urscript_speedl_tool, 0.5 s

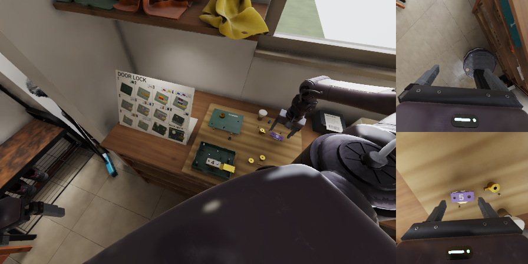R 429 634 434, -1 100 0, -83 0 56, 78. L -410 432 13, 0 100 0, 86 0 50, 110. Base. Head -30 56. Camera 696, 0 83 56, 100 0 0

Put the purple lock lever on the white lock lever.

speedl(in_tool([-0.002, -0.001, 0.002, 0.00, 0.00, 0.00]), a=5) # right
rq_move(74) # right
speedl(in_tool([0.000, -0.001, 0.000, 0.00, 0.00, 0.00]), a=5) # left
rq_move(0) # left
set_base([0.000, 0.000, 0.000])
set_head([0.00, 0.00])
